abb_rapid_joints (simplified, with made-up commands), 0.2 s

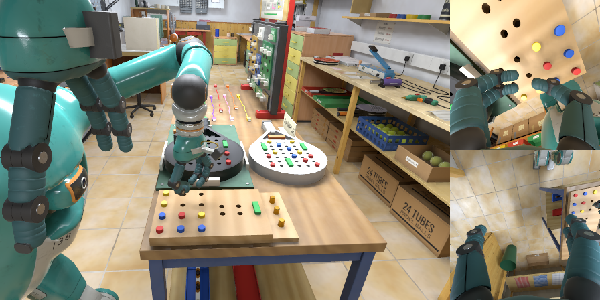R joints 22 139 41 98 -36 105 133, 353 -262 310, 0 0 -100, 0 100 0, 126, tips 0 -75 146, 12 74 147, -12 74 147. L joints 130 60 -85 121 -72 83 -32, 396 80 63, 0 1 -100, -50 -87 -1, 18, tips 0 18 129, 12 -17 131, -12 -17 131. Torso joints 383. Base. Camera 485 -477 445, -2 90 -44, 100 4 4
T_ROB_R: MoveAbsJ [21.5,139.1,41.3,98.2,-36.5,105.1,132.9], v10, fine, tool0;
T_ROB_R: g_MoveTo 126.1;
T_ROB_R: Set_thumb [0.0,-74.9,145.6];
T_ROB_R: Set_index [11.5,73.6,146.7];
T_ROB_R: Set_middle [-11.5,73.6,146.7];
T_ROB_L: MoveAbsJ [130.4,60.1,-84.7,121.4,-71.7,82.5,-32.4], v10, fine, tool0;
T_ROB_L: g_MoveTo 18.2;
T_ROB_L: Set_thumb [0.0,18.3,129.0];
T_ROB_L: Set_index [11.5,-17.1,131.0];
T_ROB_L: Set_middle [-11.5,-16.9,130.8];
Set_torso [382.9];
Set_base [0.0,0.0,0.0];

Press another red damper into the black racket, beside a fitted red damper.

T_ROB_R: MoveAbsJ [21.6,139.1,41.3,98.2,-36.4,105.1,133.0], v10, fine, tool0;
T_ROB_L: MoveAbsJ [130.5,53.2,-85.5,120.4,-73.3,80.1,-26.9], v300, fine, tool0;
T_ROB_L: g_MoveTo 18.4;
T_ROB_L: Set_thumb [0.0,19.0,129.1];
T_ROB_L: Set_index [11.5,-17.1,131.1];
T_ROB_L: Set_middle [-11.5,-16.9,130.9];
